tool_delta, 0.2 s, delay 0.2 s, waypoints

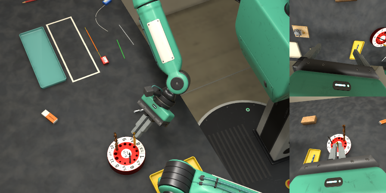R -28 1228 688, -61 61 -50, -64 0 77, 7. L 69 1142 402, 0 100 0, -34 0 94, 110. Camera 1340, 0 83 56, 100 0 0

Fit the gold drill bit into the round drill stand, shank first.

R491500509500500500493 L500500500500500500500
